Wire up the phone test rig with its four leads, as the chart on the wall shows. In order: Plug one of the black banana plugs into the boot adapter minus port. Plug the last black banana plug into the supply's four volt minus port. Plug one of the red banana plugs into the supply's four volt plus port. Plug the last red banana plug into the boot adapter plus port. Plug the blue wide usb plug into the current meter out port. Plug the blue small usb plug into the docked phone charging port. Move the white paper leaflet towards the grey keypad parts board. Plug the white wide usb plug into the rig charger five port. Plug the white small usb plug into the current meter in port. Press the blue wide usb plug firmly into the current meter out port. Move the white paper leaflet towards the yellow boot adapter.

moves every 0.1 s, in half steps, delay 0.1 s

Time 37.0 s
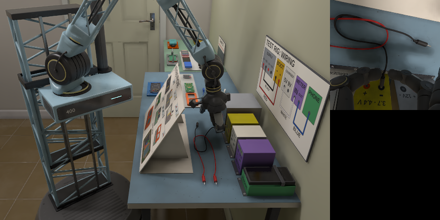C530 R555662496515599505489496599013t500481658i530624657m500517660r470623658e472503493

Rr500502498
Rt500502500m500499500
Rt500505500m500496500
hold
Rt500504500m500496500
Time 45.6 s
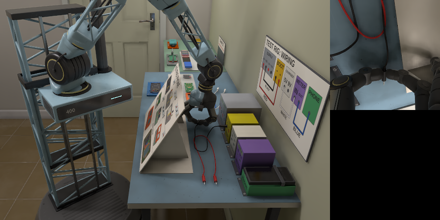C530 R538668514489599508405488528003t500485657i530609669m500511660r470609668e477510485

R526428499
R534406498t500505497i500497502m500492496r500497502
R540396499500502498500t500506497i500497502m500491495r500497502e464468516
R542402503500508498500i500496503m500490495r500496503
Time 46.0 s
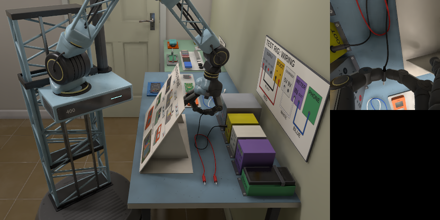C530 R544652514490599507405488528003t500485657i530607670m500511660r470607669e471505485

R535432510497524496500t500507496i500496503r500495503
R522476517495548493500i500495503m500488494r500495503
R509510523495564491500t500508496i500495503r500495503
R503522527495570489500i500496502m500487493r500495503
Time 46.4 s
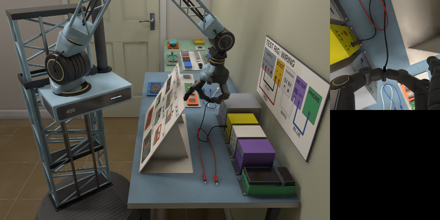C530 R550642516495600507413492549002t500485657i530602673m500511660r470602673e466500491

R503524525497568492500t500509495i500496502r500495502
R503526523499560492500
R506530519501552494500i500497501r500497501
R506532517500546496500i500497501r500498501
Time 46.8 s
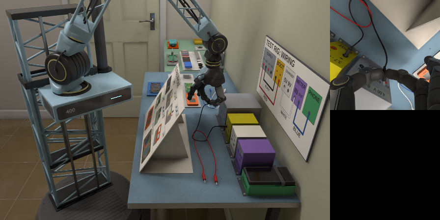C530 R551646520502600506439497579002t500485658i530598675m500511660r470597675e467498499

R504534517500542496500
R506536515500542496500
R506536515502542498500e522510535
R506536515502542498500
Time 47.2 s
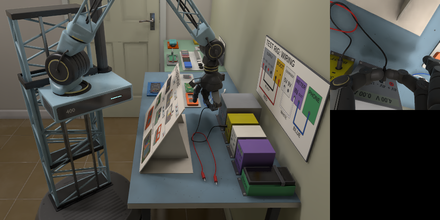C530 R553654524507600504471498596002t500485658i530595676m500511660r470595676e470499505

R508534513502538498500
R513526510500530498500
R513516506500518498500
R509508505500508498500
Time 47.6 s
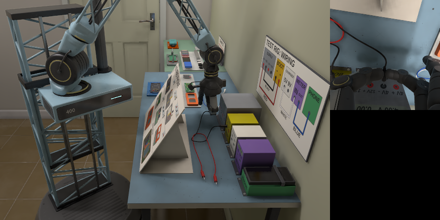C530 R555660526509600504495497600002t500485658i530595676m500511660r470595676e475502511

hold
hold
hold
hold
R504500498
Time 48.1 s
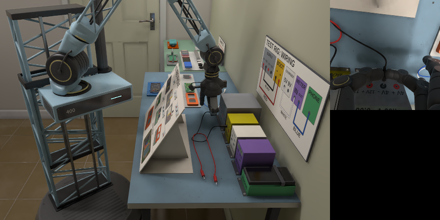C530 R556661527509599504496497600002t500485658i530595676m500511660r470595676e476502512

R508500499
R510502499
R506502501
R506502501
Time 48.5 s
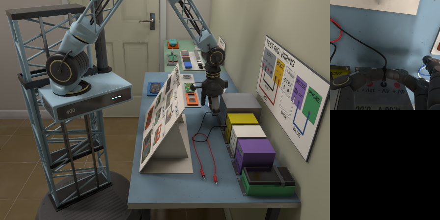C530 R557661526509600504496497600002t500485658i530595676m500511660r470595676e477503512

R506502501
R506500499
R508498499
R508498501
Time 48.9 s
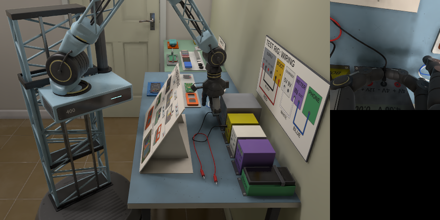C530 R558661526509600504496497600002t500485658i530595676m500511661r470595676e478504512

R508498501
hold
hold
hold
hold
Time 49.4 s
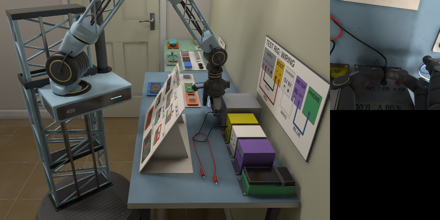C530 R559661526510599504496497600002t500485658i530595676m500511661r470595676e478504512

hold
Rt500506496i500499500m500490494
Rt500502499i500499500m500496498
Rt500499500i500501500m500501500
Ri500501500
Rt500499500m500501500
Rt500498500m500501500
Rt500496500m500503500
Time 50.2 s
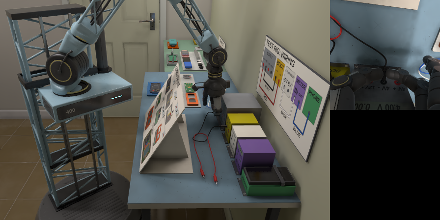C530 R560661527510599504496497600004t500484658i530596676m500512661r470595676e478504512

Rt500495500i500509495m500506500r500509496
Rt500497500i500517491r500516491
Rt500499500i500520488r500520488
Rt500501500i500518488r500525482
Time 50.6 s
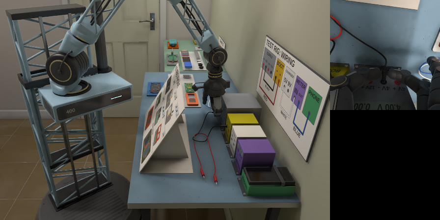C530 R560661526510599504496497600014t500480658i530607670m500517661r470605671e478504512

R486500500500496498500i500513490m500500499r500516488
R474502501500494496500i500509493
R474502501501490492500i500505496
R484504500501490492500r500503497
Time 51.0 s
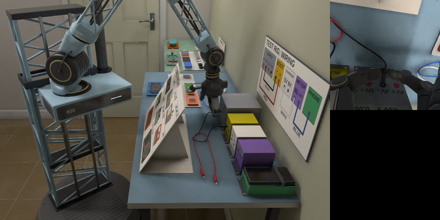C530 R556661527511599504494497600013t500481658i530623658m500517660r470622659e477503511

Ri500501499
hold
R500500502
Rt500503500m500497500r500503498
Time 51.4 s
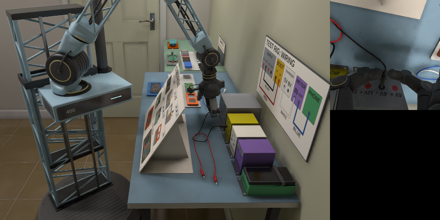C530 R556662527514599505490497599013t500481658i530624657m500517660r470622659e475502510

Rt500505500m500495500
hold
Rt500504500m500495500
Rt500504500m500495500
